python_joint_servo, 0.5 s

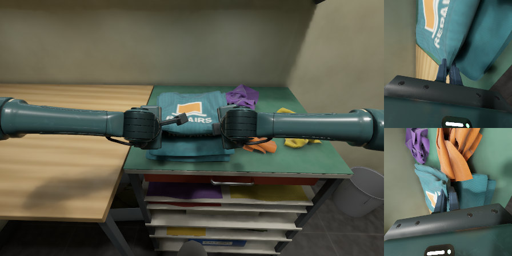R joints 85 33 -98 108 -146 73 168, 566 -99 887, 74 0 -67, -67 -15 -73, 7. L joints 92 33 -107 109 -144 69 3, 564 106 889, 75 -1 -67, -67 -1 -75, 8. Torso joints 331. Base. Head 0 40. Camera 114 0 1268, 77 0 -64, 0 -100 0
right.servo_j([1.479, 0.574, -1.714, 1.877, -2.548, 1.276, 2.939])
right.gripper.move(0.007)
left.servo_j([1.604, 0.580, -1.866, 1.903, -2.521, 1.205, 0.054])
left.gripper.move(0.008)
torso.move(0.331)
base.move(0.000, 0.000, 0.000)
head.move(0.001, 0.698)

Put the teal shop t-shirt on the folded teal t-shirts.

right.servo_j([1.463, 0.578, -1.725, 1.921, -2.557, 1.309, 2.946])
right.gripper.move(0.004)
left.servo_j([1.587, 0.594, -1.873, 1.946, -2.522, 1.226, 0.073])
left.gripper.move(0.001)
head.move(0.000, 0.696)
